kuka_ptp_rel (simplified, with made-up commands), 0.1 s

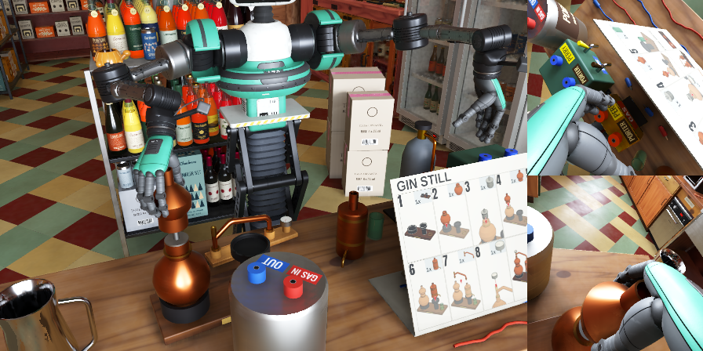R joints 72 66 -67 92 56 -70 64, 573 -386 329, 9 14 -99, 84 -54 0, 82, tips 15 -2 125, 21 93 126, 4 95 125, -13 91 121, -27 90 109. L joints 103 37 -101 44 -88 100 -83, 587 356 385, -4 -49 -87, 4 -87 49, 96, tips 15 12 123, 21 -106 124, 4 -106 125, -13 -107 122, -28 -104 102. Torso joints 431. Base. Camera 1425 -421 811, -85 24 -46, 29 96 -3

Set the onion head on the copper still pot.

R: PTP_REL {A1 -0.47, A2 0.00, A3 -0.13, A4 0.03, A5 -0.31, A6 0.47, A7 0.30}
R: GRIP(66.8)
